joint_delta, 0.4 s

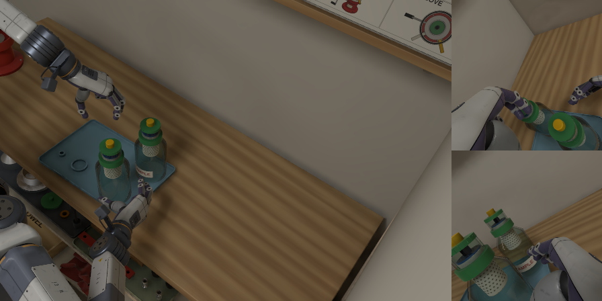R joints 82 99 -121 143 -66 -19 -157, 387 -201 109, 29 90 -32, 96 -28 9, 96, tips 15 -12 123, 21 106 124, 4 106 126, -13 107 122, -28 103 103. L joints 137 16 -101 109 102 -56 57, 418 -94 299, 3 1 -100, -77 64 -2, 60, tips 15 -9 124, 24 -84 125, 6 -84 125, -10 -41 63, -22 -40 57. Torso joints 592. Base. Camera -77 -850 1111, 56 40 -72, 66 -74 11

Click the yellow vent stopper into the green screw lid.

R501592537488204574809500t500500500i500500500m500500500r500500500l500501499 L510563515504540466435501t500501500i500499500m500500500r500500503l500500502 B500500500
